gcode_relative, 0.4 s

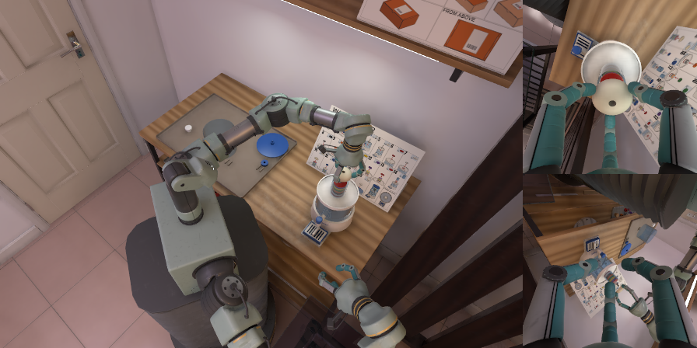R 355 -250 298, -1 77 -64, -1 64 77, 40, tips 0 -28 147, 24 14 147, -24 14 147. L 564 70 293, -1 1 -100, 1 100 1, 55, tips 0 38 146, 27 -16 147, -32 -18 146. Base. Camera 57 -494 1268, 20 55 -81, 94 -35 -2

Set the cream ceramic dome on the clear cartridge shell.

T2 G91 G1 X-0.3 Y0.0 Z-13.3 A0.0 B0.0 C0.0 S39.9
